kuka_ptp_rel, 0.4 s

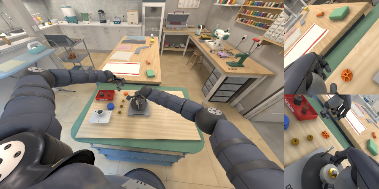R joints 73 -13 -97 57 -125 48 -141, 552 233 85, 0 0 -100, 72 69 0, 40, tips 15 19 124, 24 74 126, 6 75 125, -10 43 56, -22 42 51. L joints 90 61 -116 82 68 -32 42, 621 420 103, 0 0 -100, -100 -6 0, 16, tips 17 -25 106, 17 -69 108, 7 -44 74, -10 -41 65, -22 -40 59. Torso joints 799. Base. Head 22 46. Camera 125 30 651, 65 26 -72, 38 -93 0

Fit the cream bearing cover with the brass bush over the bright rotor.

R: PTP_REL {A1 0.69, A2 0.18, A3 0.03, A4 1.36, A5 -1.35, A6 1.51, A7 3.36}
R: GRIP(45.3)
R: SET_thumb({thumb_x -1.8, thumb_y -18.4, thumb_z 2.8})
R: SET_index({index_x 1.1, index_y 10.2, index_z 1.3})
R: SET_middle({middle_x 0.1, middle_y 10.3, middle_z 1.9})
L: PTP_REL {A1 -6.47, A2 -6.22, A3 0.59, A4 -10.25, A5 8.09, A6 7.08, A7 -10.54}
L: GRIP(16.2)
